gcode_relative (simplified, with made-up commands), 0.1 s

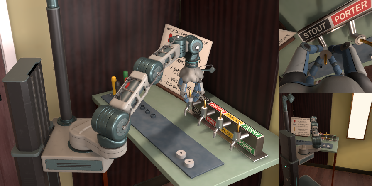R 505 291 130, 0 0 -100, -62 -79 0, 33, tips 0 -25 157, 25 0 156, 0 27 157, -26 0 157. Base. Camera 382 -1356 1011, -6 88 -46, 100 6 -2

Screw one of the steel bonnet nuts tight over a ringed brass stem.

G91 G1 X0.0 Y-0.3 Z1.0 A0.0 B0.0 C0.2 S34.1
M100 (thumb) 0.0 -2.7 0.5
M100 (index) 3.8 0.0 1.0
M100 (middle) 0.0 4.1 1.0
M100 (ring) -3.6 0.0 1.0
